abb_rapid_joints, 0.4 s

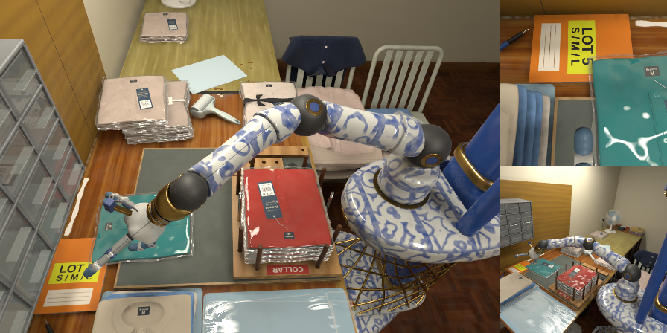R joints 12 73 67 57 81 -52 -3, 829 139 153, 69 -3 -72, -40 -85 -35, 142, tips 0 -112 126, 96 56 128, -31 18 146. Torso joints 500. Base. Camera 609 550 856, -12 -66 -74, -99 11 5
MoveAbsJ [11.8,72.8,67.1,56.8,81.1,-51.9,-2.6], vmax, fine, tool0;
g_MoveTo 142.1;
Set_thumb [0.0,-111.5,126.1];
Set_index [96.4,55.6,127.8];
Set_middle [-31.1,17.6,146.3];
Set_torso [500.0];
Set_base [0.0,0.0,0.0];

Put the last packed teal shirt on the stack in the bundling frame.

MoveAbsJ [11.1,74.7,66.0,55.7,79.9,-50.3,-2.0], vmax, fine, tool0;
Set_thumb [0.0,-111.7,126.0];
Set_index [96.7,55.8,126.9];
Set_middle [-31.2,17.7,146.3];
